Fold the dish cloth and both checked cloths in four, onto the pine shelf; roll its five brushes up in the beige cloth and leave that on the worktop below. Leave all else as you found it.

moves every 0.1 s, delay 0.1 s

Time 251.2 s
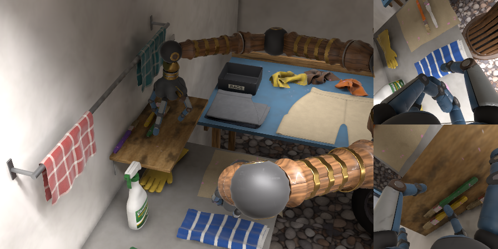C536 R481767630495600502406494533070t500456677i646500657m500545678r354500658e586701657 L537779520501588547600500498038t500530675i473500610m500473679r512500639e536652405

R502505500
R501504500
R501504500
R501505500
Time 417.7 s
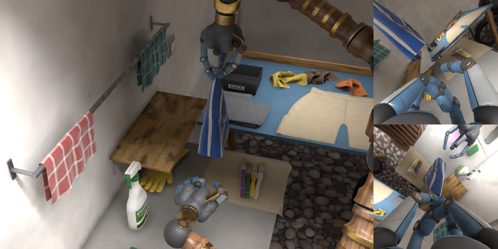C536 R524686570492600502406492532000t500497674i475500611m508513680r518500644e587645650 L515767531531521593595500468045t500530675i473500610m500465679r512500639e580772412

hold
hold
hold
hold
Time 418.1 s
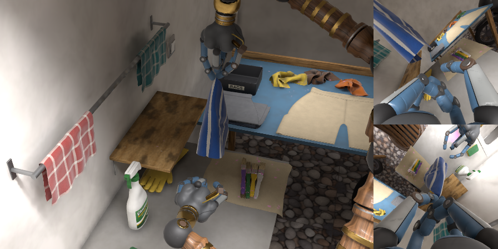C536 R524686570492600502406492532000t500497674i475500611m508513680r518500644e587645650 L515767531531521593595500468045t500530675i473500610m500465679r512500639e580772412

hold
hold
hold
hold
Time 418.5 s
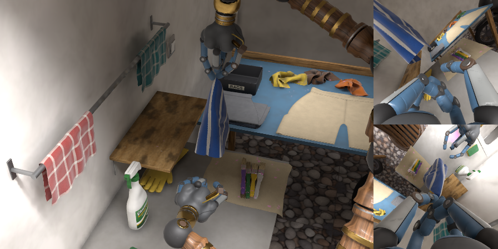C536 R524686570492600502406492532000t500497674i475500611m508513680r518500644e587645650 L515767531531521593595500468045t500530675i473500610m500465679r512500639e580772412

hold
hold
hold
hold
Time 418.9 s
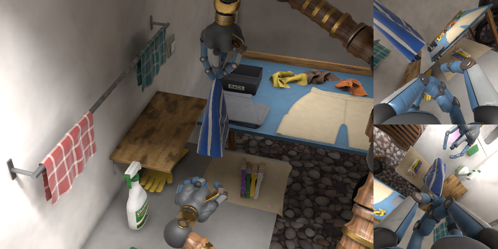C536 R524686570492600502406492532000t500497674i475500611m508513680r518500644e587645650 L515767531531521593595500468045t500530675i473500610m500465679r512500639e580772412

hold
hold
hold
hold
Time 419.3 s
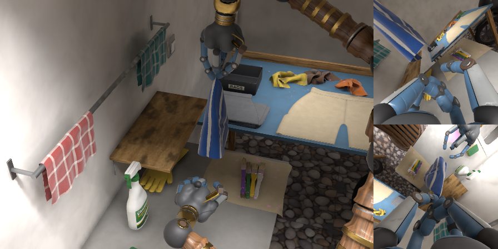C536 R524686570492600502406492532000t500497674i475500611m508513680r518500644e587645650 L515767531531521593595500468045t500530675i473500610m500465679r512500639e580772412

hold
hold
hold
hold
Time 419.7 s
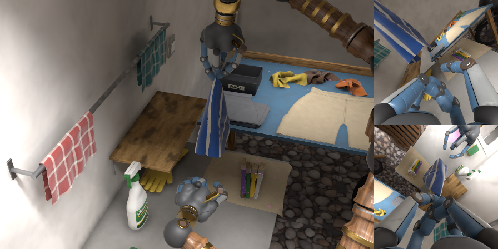C536 R524686570492600502406492532000t500497674i475500611m508513680r518500644e587645650 L515767531531521593595500468045t500530675i473500610m500465679r512500639e580772412

hold
hold
hold
hold
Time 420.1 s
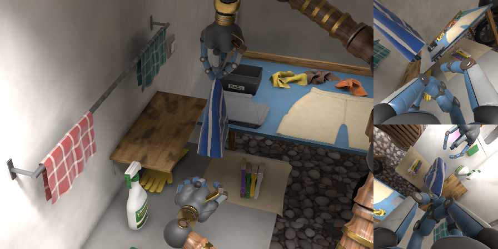C536 R524686570492600502406492532000t500497674i475500611m508513680r518500644e587645650 L515767531531521593595500468045t500530675i473500610m500465679r512500639e580772412

hold
hold
hold
hold
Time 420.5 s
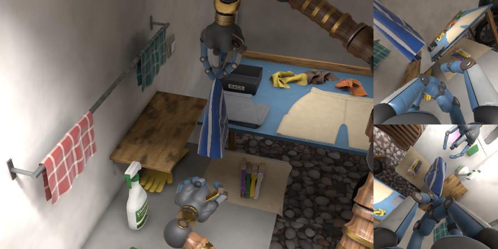C536 R524686570492600502406492532000t500497674i475500611m508513680r518500644e587645650 L515767531531521593595500468045t500530675i473500610m500465679r512500639e580772412

hold
hold
hold
hold
